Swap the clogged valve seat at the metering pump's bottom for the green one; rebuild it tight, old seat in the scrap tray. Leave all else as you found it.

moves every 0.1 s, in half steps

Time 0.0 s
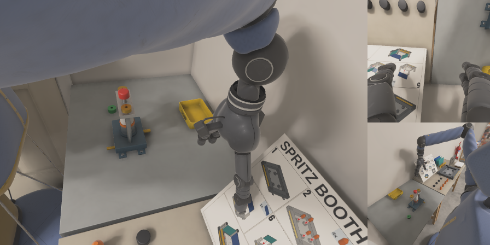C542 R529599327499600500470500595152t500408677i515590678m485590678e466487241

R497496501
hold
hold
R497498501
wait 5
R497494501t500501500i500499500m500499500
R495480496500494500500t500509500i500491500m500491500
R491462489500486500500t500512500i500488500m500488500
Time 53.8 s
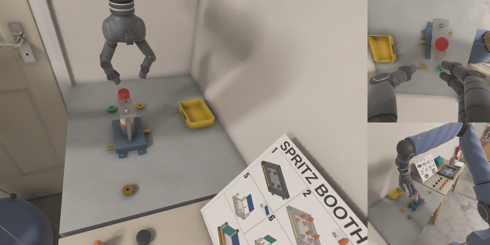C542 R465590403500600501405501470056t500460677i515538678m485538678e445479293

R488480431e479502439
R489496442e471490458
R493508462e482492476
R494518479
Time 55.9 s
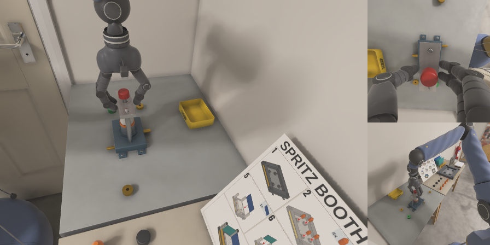C542 R463603387500600500405500470045t500465677i515533678m485533678e446485283

Rt500505500m500495500
Rt500501500i500500501m500499500
Rt500508498i500495499m500494499
Rt500516495i500489497m500488497
Rt500522492i500483495m500483495
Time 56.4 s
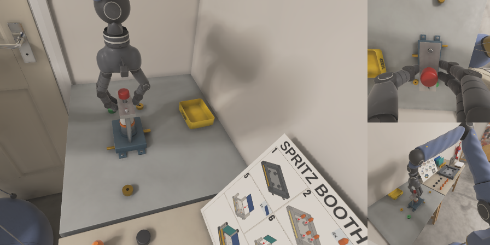C542 R463603387500600500405500470039t500469677i515531678m485531678e446485283

R496490499
R496476499t500522493i500482495m500482495
R496462499t500521493
R496458499
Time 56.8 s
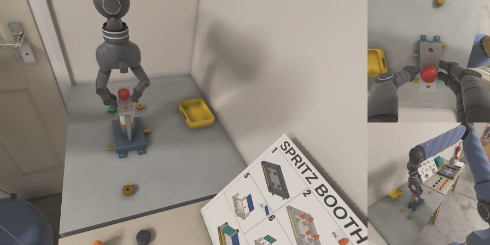C542 R463599387500600500405500470038t500470676i515530678m485531678e445483282

R497460501
R497460501
R498460499
R496458499
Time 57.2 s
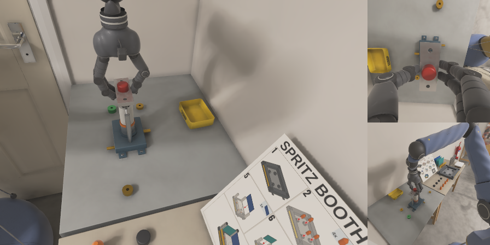C542 R463592387500600500405500470038t500470676i515530678m485530678e441479281

R496458499
R498460499
R498462499
R500466500
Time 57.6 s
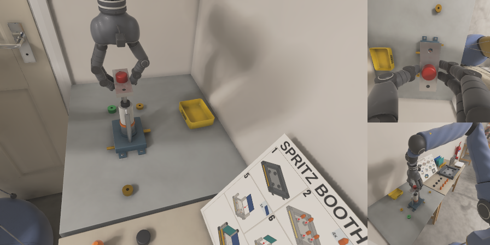C542 R463584386500600500405500470038t500470676i515530678m485530678e438476281

R509472499
R528480498
R551490497
R575498496
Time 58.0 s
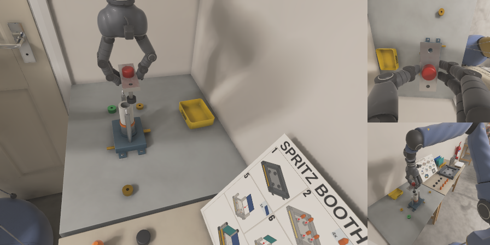C542 R470580386500600500405500470038t500470676i515530678m485530678e437474282

R590510494
R592524495
R583544494
R573562495
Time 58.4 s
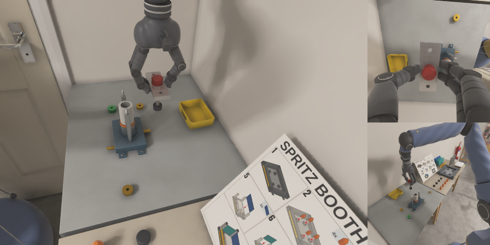C542 R490586386499600500405499470038t500470676i515530678m485530678e442477288

R556578494
R539590497
R522590496
R509580499
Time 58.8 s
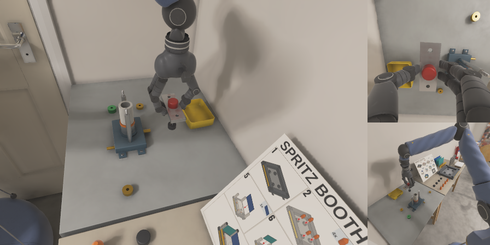C542 R500606385499600500405499470038t500470676i515530678m485530678e450486291

R500566500
R498550499
R496538499
R496532501
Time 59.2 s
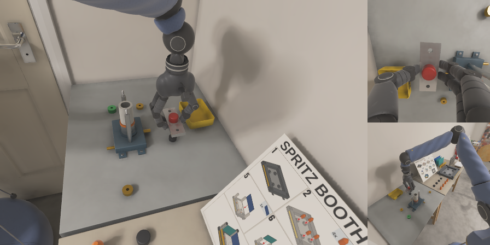C542 R500619385500600500405500470038t500470676i515530678m485530678e455492292

R498530499
R498532499
R496532499
R496532499
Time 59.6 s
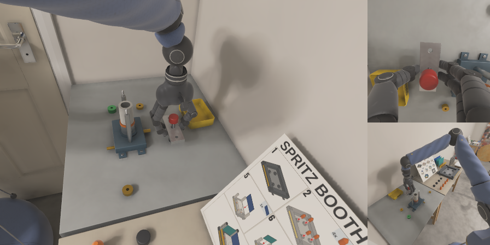C542 R500627385500600500405500470038t500470676i515530678m485530678e458496293

R496532499
R497532501
R497524501m500481494
hold
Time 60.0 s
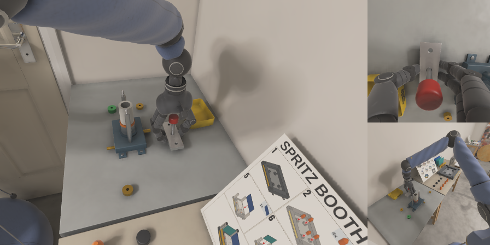C542 R500634385500600500405500470038t500470676i515530678m485530678e460499294

hold
hold
hold
R498498499t500511497i500490497m500489497
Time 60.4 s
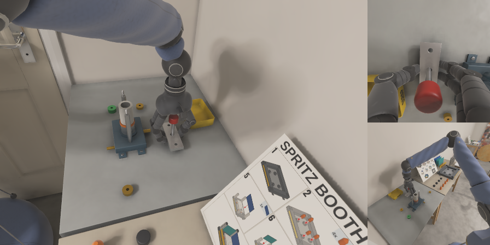C542 R500634385500600500405500470038t500470676i515530678m485530678e460500294

Rt500501500i500499500m500499500
Rt500499500i500501500m500501500
Rt500498500i500503500m500503500
Rt500497500i500504500m500504500
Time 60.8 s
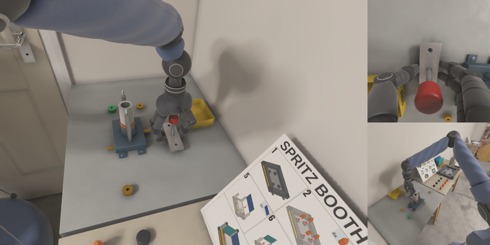C542 R500635385500600500405500470043t500467677i515533678m485533678e460500294

Rt500493500i500507500m500507500
Rt500492500m500507500
Rt500494500i500505500m500505500
hold
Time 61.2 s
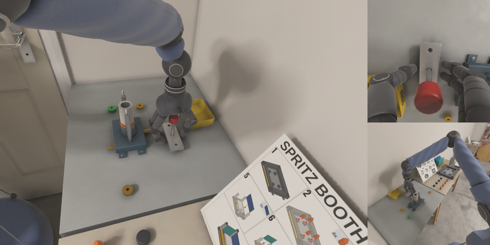C542 R500635385500600500405500470057t500459677i515539678m485539678e460500294

Ri500501500
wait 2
R498492499
R496484499
R496472499
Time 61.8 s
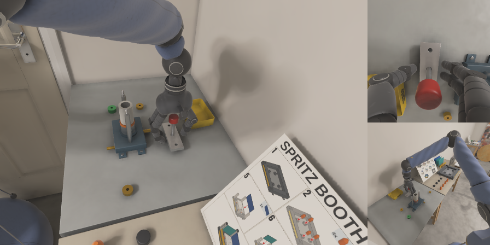C542 R500633385500600500405500470058t500459677i515539678m485540678e460499294

R496456499
R497438501
R497418501
R496408499
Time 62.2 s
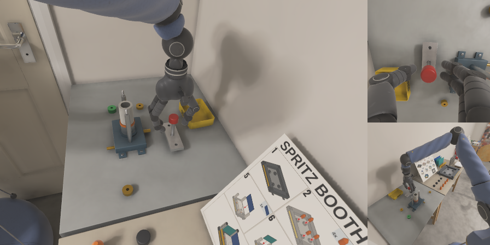C542 R500618385500600500405500470058t500459677i515539678m485540678e456493292

R496406499
R494414500e479472500
R483428501
R466440502
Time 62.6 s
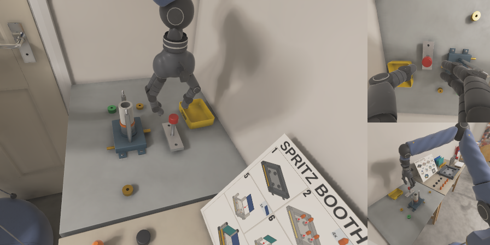C542 R498601385500600501405500470058t500459677i515539678m485540678e450486290

R444446504
R424456504
R406468505
R400484507
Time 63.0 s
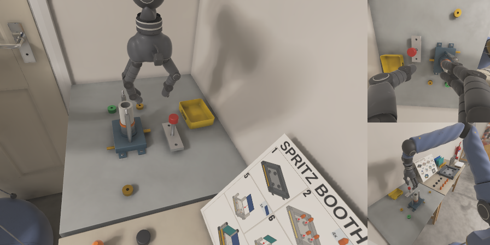C542 R481593386501600500405501470058t500459677i515539678m485540678e444481285

R404500506
R419514506
R438526504
R457536503
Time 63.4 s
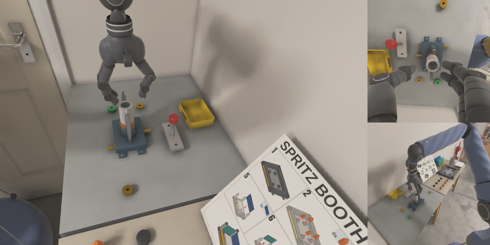C542 R465598387501600500405501470058t500459677i515539678m485540678e443481282

R477544501
R490554499
R496568499
R498574499
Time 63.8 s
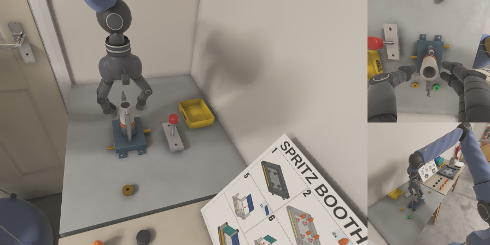C542 R463611387500600500405500470058t500459677i515539678m485540678e448487284

R497568501
R496554499
R496540499
R496530499
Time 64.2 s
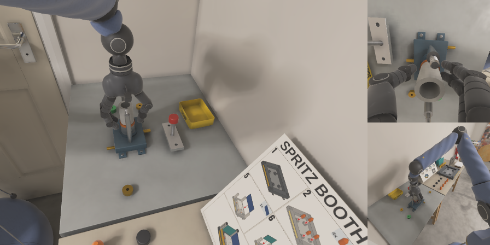C542 R463623387500600500405500470058t500459677i515539678m485540678e453493287

R498520499
R498512499
R498504499
hold
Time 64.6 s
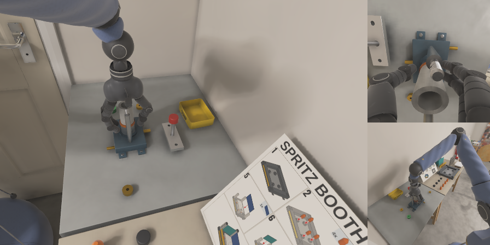C542 R463626387500600500405500470058t500459677i515539678m485540678e455494287

hold
Rt500503500i500496500m500496500
Rt500505500i500495500m500495500
Rt500505500i500495500m500494500
Rt500505500i500495500m500494500
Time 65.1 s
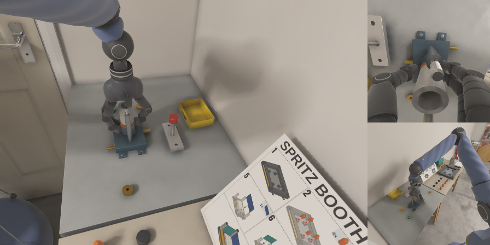C542 R463626387500600500405500470049t500463677i515535678m485535678e455495287

Rt500505500i500495500m500494500
Rt500505500i500495500m500494500
Rt500505500i500495500m500494500
Rt500505500i500495500m500494500
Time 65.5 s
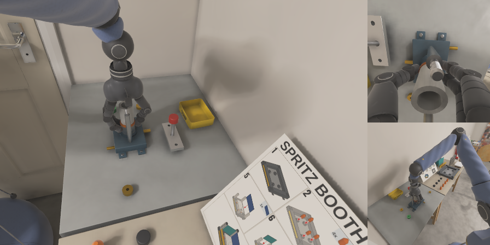C542 R463626387500600500405500470037t500469677i515530678m485528679e455495287

Rt500502500i500499500m500499500
Rt500508498i500494498m500493498
Rt500517494i500487496m500487495
Rt500525490i500481493m500480493
Ri500481494
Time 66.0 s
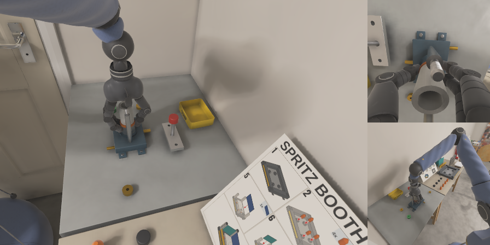C542 R463626387500600500405500470034t500471676i515529678m485527678e455495287

R496490501i500480494
R496482501
R496480499
R498478499
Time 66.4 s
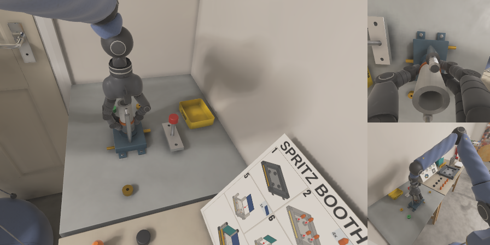C542 R463623387500600500405500470033t500472676i515528678m485526678e454494287

R498468499
R498452499
R497430497
R497412497
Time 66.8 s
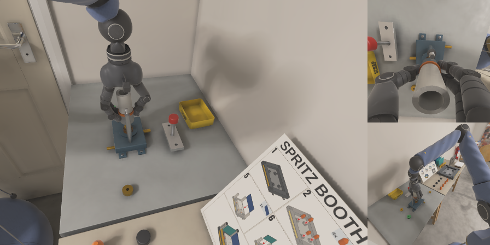C542 R463612386500600500405500470033t500472676i515528678m485526678e450489284

R499400491
R502396486
R505404476
R506420468e446450479
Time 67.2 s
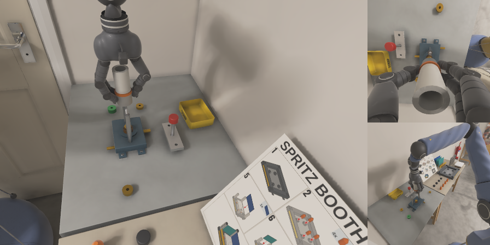C542 R465591383500600501405500470033t500472676i515528678m485526678e441481278

R510446461e448456478
R510466455e470486470
R514498448e490516459
R516522442e497526457
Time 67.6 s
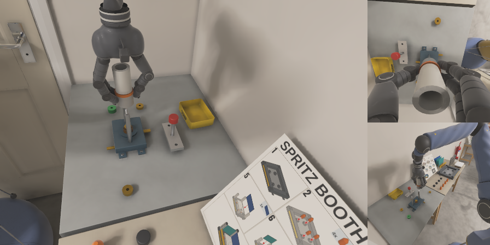C542 R468587372500600501405500470033t500472676i515528678m485526678e433477270

R518548436e487510467
R516568436498502499500e491512468
R513580439e509534465
R512588447e524552463
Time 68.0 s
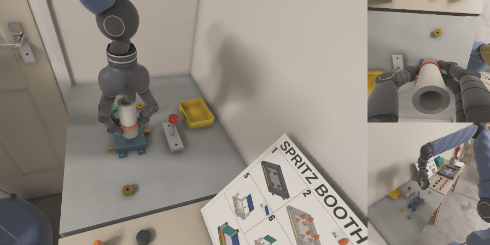C542 R472601360500600500404500471033t500472676i515528678m485526678e432482262

R512592455e528556471
R509592463e530554478
R504582474e529548486
R501570484e528542492
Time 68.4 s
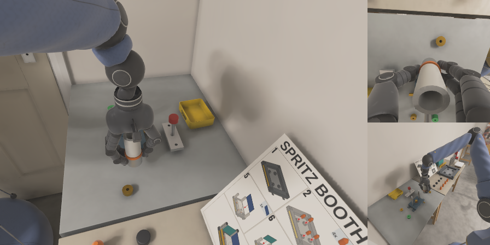C542 R474622352499600500404499471033t500472676i515528678m485526678e438493257

R499556491e524536497
R499542496e521528500
R499526497
R498514499
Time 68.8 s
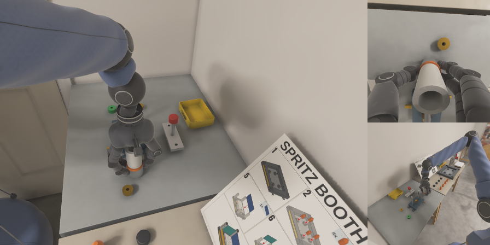C542 R475633351500600500404500471033t500472676i515528678m485526678e443498257

hold
hold
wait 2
R497498501t500522493i500481495m500482495
Rt500511499i500489498m500491499
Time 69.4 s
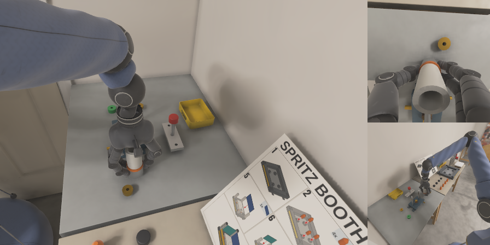C542 R475634351500600500404500471033t500472676i515528678m485526678e443499258

R496496499t500488507i500514506m500510504
Rt500458506i500538505m500532506
Rt500447502i500549502m500558501
Rt500450495i500548496m500546499
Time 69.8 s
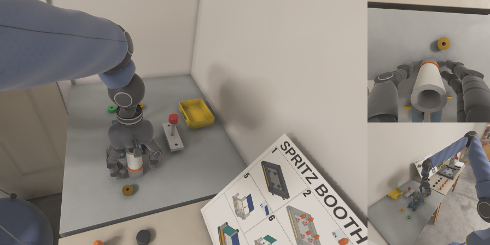C542 R474633351500600500404500471097t500438684i515559684m485555685e443499258

Rt500473494i500531494m500530495
Rt500486495i500517495m500516495
hold
Rt500500499i500499499m500502498
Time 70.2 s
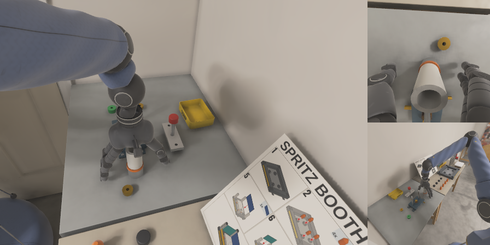C542 R475633351500600500404500471152t500409677i515590678m485588679e443499258

R498484499t500510499i500489499m500490499
R497466501t500511500i500488500
R497444501t500511499i500489499m500489499
R496428499t500508500i500489500m500489500
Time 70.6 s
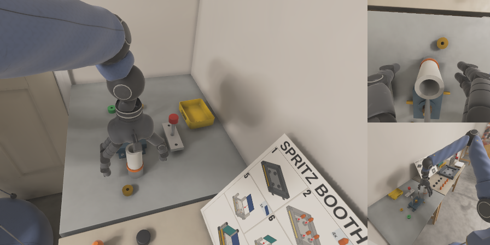C542 R475627351500600500404500471134t500420677i515577678m485577678e440496257

R496422499t500507500i500488500m500488500
R498426499t500506500i500488500m500488500
R499438502t500506500i500488500m500488500
R497452501t500507500i500488500m500488500
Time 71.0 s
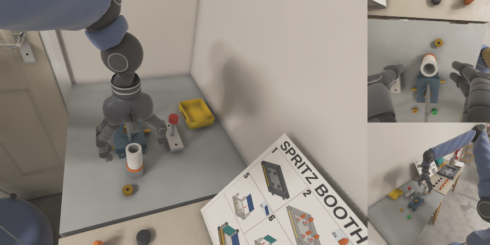C542 R475612351500600500404500471112t500429677i515563678m485563678e433488256

R495464509499500502500t500508500i500488500m500488500
R492470520499498504500t500509500i500488500m500488500
R486466540498498506500t500509500i500488497m500488496
R482458559498498508500t500509499i500488491m500488490e514472557
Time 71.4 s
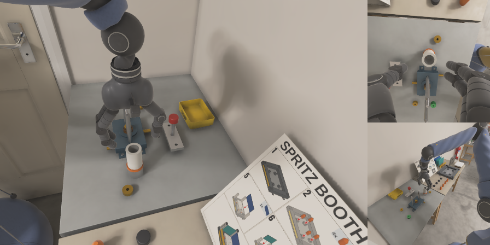C542 R473605356498600499405497470088t500438677i515549677m485548677e433484260

R476454576496496511500t500510500i500487486m500487484
R473458588496494513500t500510500i500488485m500488486
R473476586498496512500t500511495i500489490m500489491
R476496576499496510500t500512490i500490496m500490497
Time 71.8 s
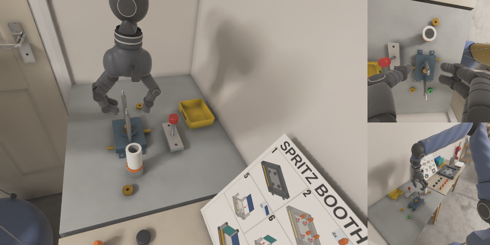C542 R468597374489599495406488467059t500451676i515533661m485532661e437476279

R479520561500498508500t500512485i500491499m500494499
R483540549t500512486i500494500m500495500
R487562536t500510491m500497500
R490574524t500508496
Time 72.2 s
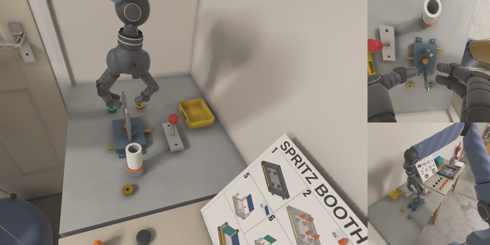C542 R464606385486599494407484467036t500466659i515525660m485525660e444478291

R494574513502500501500t500506499
R496562505t500505500
R497544501t500504500
R496530499
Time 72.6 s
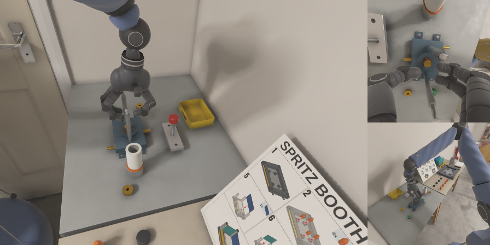C542 R464619387485599494407484466029t500472658i515524660m485524660e450484295

R496514499
hold
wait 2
R498498499
hold
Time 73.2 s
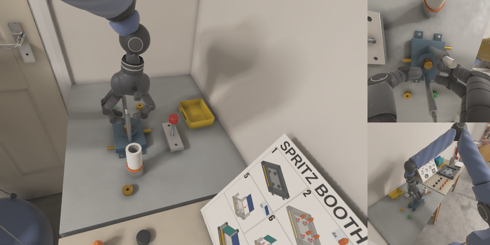C542 R464622387485599495407484466028t500474658i515524660m485524660e451486295

hold
hold
R496512499
R497526497
R499528497
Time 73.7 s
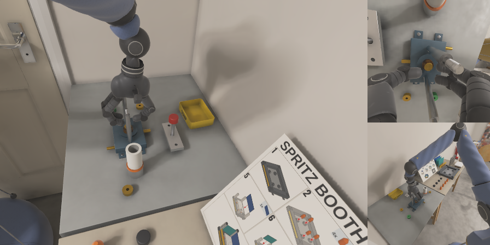C542 R463625387485599494407484466028t500474658i515524660m485524660e453487296

R498522499
R496514499
R498508499
R498506499
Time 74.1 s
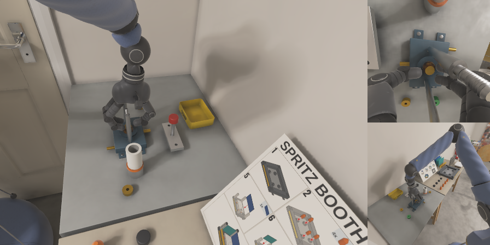C542 R464629387485599494407484466028t500474658i515524660m485524660e454489297

R498506499
hold
hold
hold
Rt500507500i500491500m500491500
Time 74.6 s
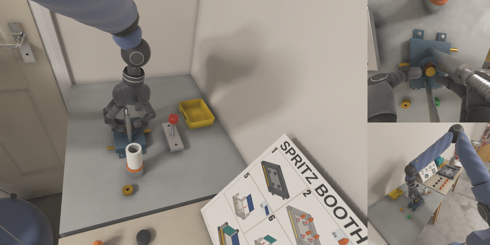C542 R464631387485599495407484466028t500474658i515524660m485524660e455490297

Rt500500499i500499500m500499500
Rt500502499i500497499m500498499
Rt500503500i500494499m500495499
Rt500507501i500495500m500495500
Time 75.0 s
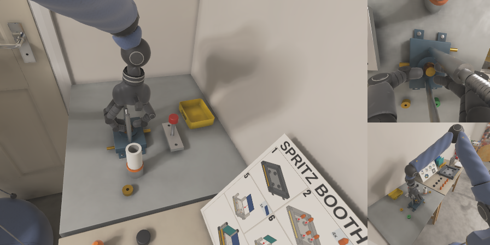C542 R464631387485599495407484466020t500477658i515520660m485520660e455490297

Rt500504501i500495500
Rt500504500i500497500m500496500
Rt500499500m500500501
Rt500500499i500499499m500499499
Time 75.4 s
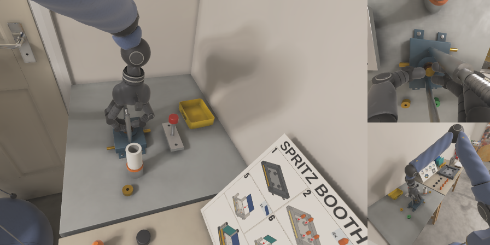C542 R464631387485599495407484466012t500481659i515515660m485516660e455490297

Rt500502498i500498498m500498498
hold
Rt500503499i500498499m500497499
hold
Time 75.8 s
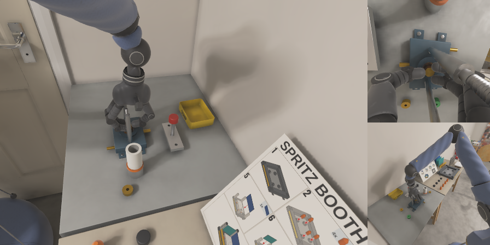C542 R464631387485599495407484466011t500482658i515515660m485516660e455490297

hold
R496492499t500503499i500497500
R496486499i500497499
R497482501t500504498m500496498
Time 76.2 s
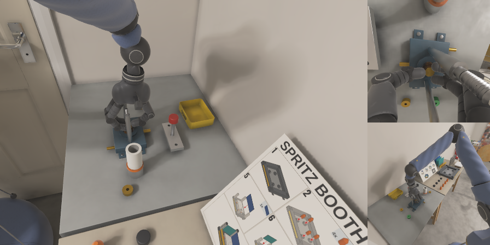C542 R463629387485599495407484466011t500482658i515515660m485516660e454489296

R497476501i500496498
R498462499
R497444501
R498422508
